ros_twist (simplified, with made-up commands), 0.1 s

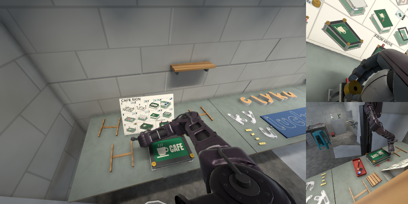R 477 -193 898, 0 1 -100, 69 -73 -1, 19, tips 12 24 104, 20 54 106, 5 56 106, -9 36 47, -18 35 43. Base. Head -28 42. Camera 127 -41 1606, 66 -35 -67, -47 -89 0

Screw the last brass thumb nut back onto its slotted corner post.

twist: {linear: {x: 0.002, y: -0.004, z: -0.001}, angular: {x: 0.00, y: 0.00, z: -2.03}}
gripper: {position: 0.004}
thumb: {thumb_x: 0.001, thumb_y: -0.011, thumb_z: 0.001}
index: {index_x: 0.000, index_y: 0.000, index_z: 0.000}
middle: {middle_x: 0.000, middle_y: 0.000, middle_z: 0.000}
ring: {ring_x: 0.000, ring_y: 0.000, ring_z: 0.000}
little: {little_x: 0.000, little_y: 0.000, little_z: 0.000}
cmd_vel: {linear: {x: 0.000, y: 0.000}, angular: {z: 0.00}}
head: {pan: 0.00, tilt: 0.00}
